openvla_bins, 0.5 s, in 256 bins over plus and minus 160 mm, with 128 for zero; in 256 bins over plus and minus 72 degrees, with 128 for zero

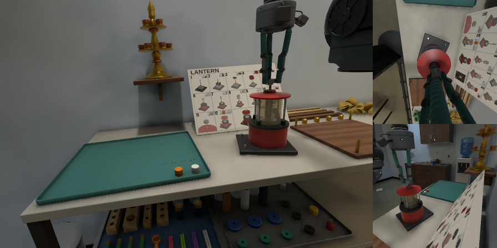R 260 -140 578, 7 95 30, -80 -13 58, 30. Base. Camera 286, -7 -95 -30

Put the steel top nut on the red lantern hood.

128 134 130 128 128 128 45 128 128 128
